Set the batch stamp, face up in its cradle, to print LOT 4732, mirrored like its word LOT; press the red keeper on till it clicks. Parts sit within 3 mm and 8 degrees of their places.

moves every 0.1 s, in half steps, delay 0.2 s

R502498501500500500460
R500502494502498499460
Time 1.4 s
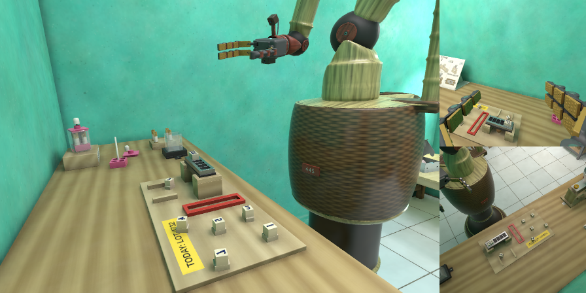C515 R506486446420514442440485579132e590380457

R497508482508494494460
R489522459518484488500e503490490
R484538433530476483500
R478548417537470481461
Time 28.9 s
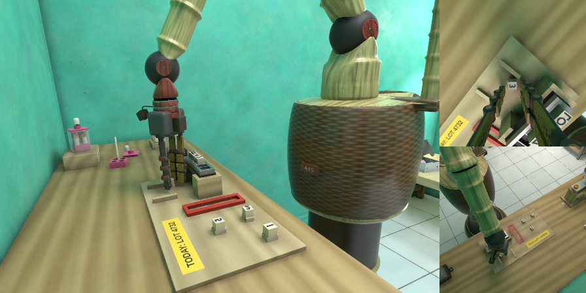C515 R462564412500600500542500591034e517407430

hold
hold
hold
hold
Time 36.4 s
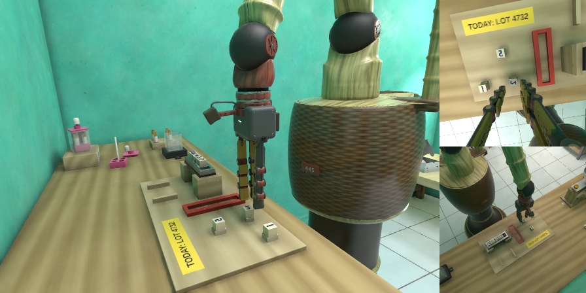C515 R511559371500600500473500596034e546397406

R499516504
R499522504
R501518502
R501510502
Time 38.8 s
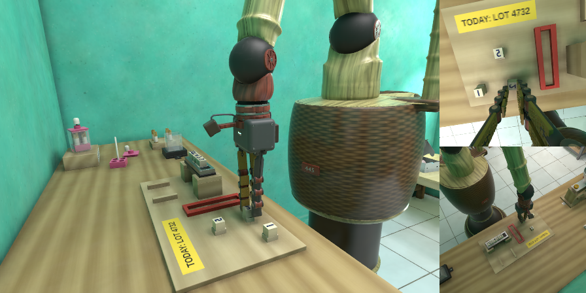C515 R511564371500600500473500596018e543401403

R499490504
R495482509500506500500
R482468526500532500500
R467456545500558500500
R451446561500578500500
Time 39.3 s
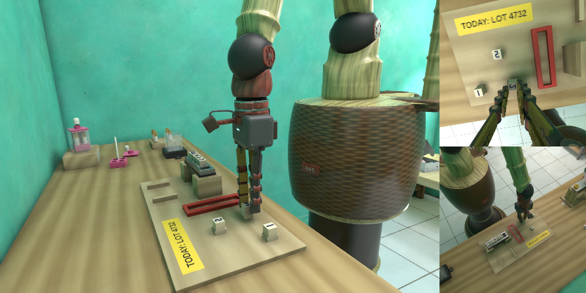C515 R510562372500600500477500597018e544399404

R445446570500590500500
R442446573500596500500
R444450573502598501500
R444454571502596501500
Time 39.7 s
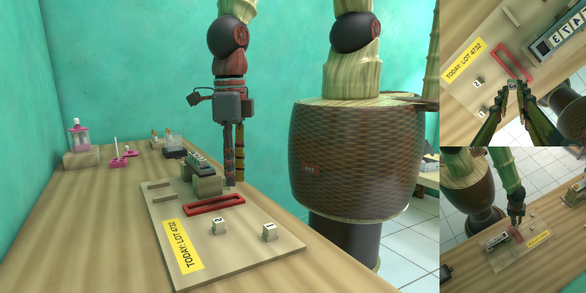C515 R499552385500600499536501593018e543393415

R448460566502590501500
R461474549502566499500
R477488531502540499500
R490496514502518501500
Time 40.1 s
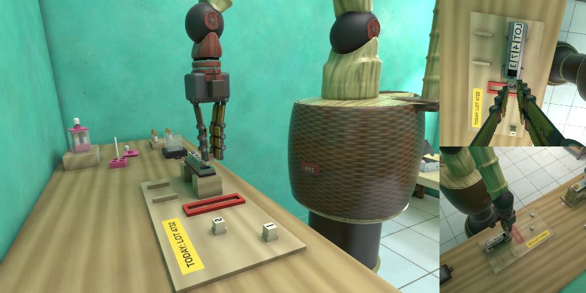C515 R489544398500600499584501555018e542388426

hold
hold
hold
hold
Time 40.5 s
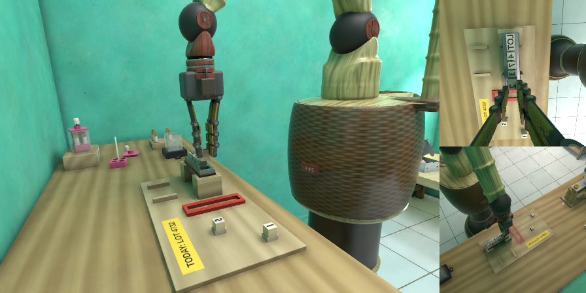C515 R485543402500600500592500539018e541388428

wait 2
R501500502
R501504502500502500500
R499508502
R499508502
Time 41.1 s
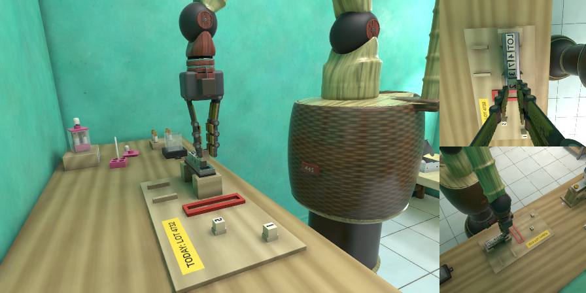C515 R486543402500600500592500539018e541388428

R501508502
R501508502
R501508502
R501508502
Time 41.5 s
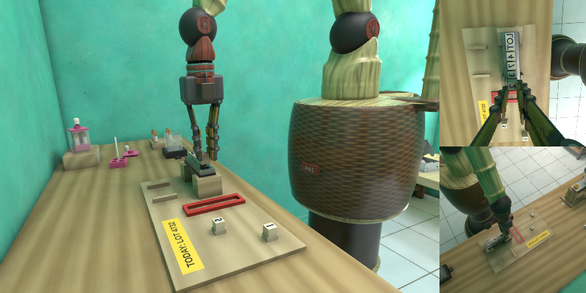C515 R485545402500600500592500538018e539389428

R502510501
R502510501
R501508502
R501508502
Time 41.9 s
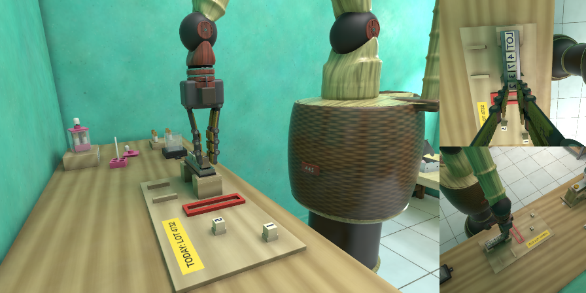C515 R485548402500600500592500538018e538391427

R501508502
hold
hold
R501498502500500500510
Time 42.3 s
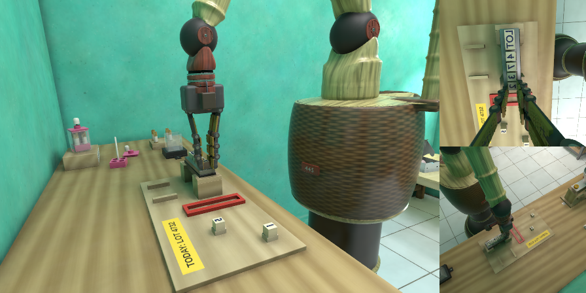C515 R486550402500600500592500538018e536392426

R501498502500500500508
hold
hold
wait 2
R502496501499500502528
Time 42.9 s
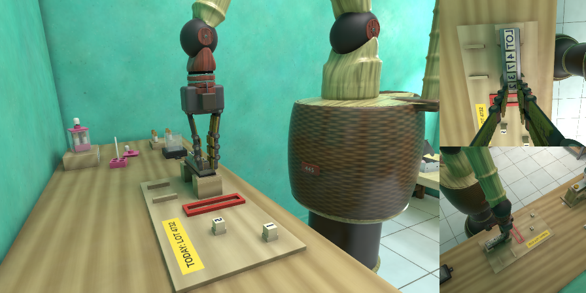C515 R486550402500600500592500538021e536392426

R502486501
R501474502500500500500
R500456500500508500500
R504442495500518500500
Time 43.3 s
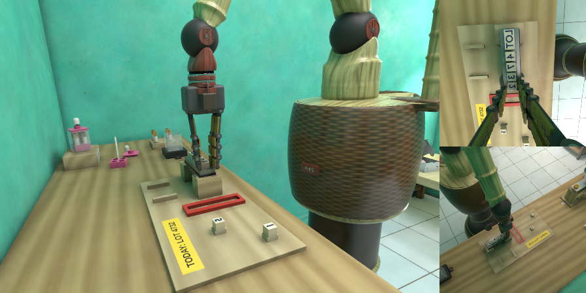C515 R486550402500600500592500538026e537392426

R506450487500538500500
R509472477500562500500
R508490471501578498500
R506496471498582499500
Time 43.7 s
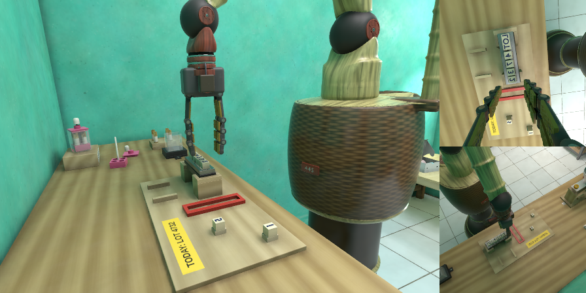C515 R486540400499600500597501524054e543386428

R508498471498584499500
R512498472498584499500
R512498474500584500500
R512502474500582500500
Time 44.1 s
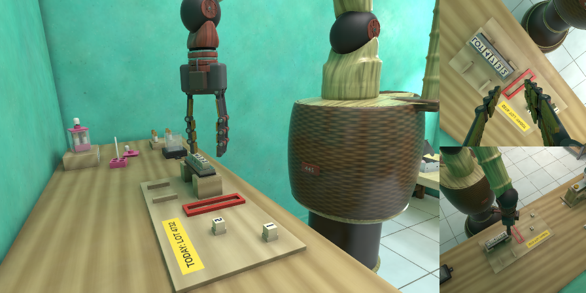C515 R487539394500600500594500465054e544387426

R509520476498576499500
R507546477498566499500
R504570487498544499500
R502580494498520499500
